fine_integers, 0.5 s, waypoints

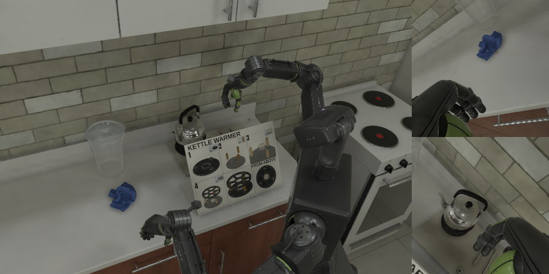R 401 -321 359, -10 12 -99, 82 -55 -15, 36, tips 15 21 124, 24 72 125, 6 72 125, -10 40 66, -21 39 60. L 491 211 130, -1 0 -100, -92 40 1, 42, tips 15 -18 124, 21 -75 126, 4 -76 125, -13 -76 122, -28 -78 109. Base. Camera 154 904 1206, 21 -75 -63, -95 -31 5
40108,-32104,35950,-26412,-13974,437,3588,1534,2109,12422,2368,7181,12526,608,7212,12510,-1006,3995,6582,-2122,3876,5978,49124,21123,13048,17126,-26251,-98,4244,1515,-1806,12408,2120,-7540,12567,387,-7558,12511,-1267,-7572,12189,-2763,-7799,10896,0,0,0

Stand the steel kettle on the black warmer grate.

34953,-29859,36234,-26810,-13692,454,3612,1543,2166,12435,2397,7133,12514,598,7125,12459,-1012,3990,6567,-2093,3871,5986,49141,21151,13039,17132,-26261,-104,4256,1527,-1785,12409,2117,-7546,12565,390,-7563,12508,-1264,-7576,12185,-2754,-7744,10887,-5,-5,-2
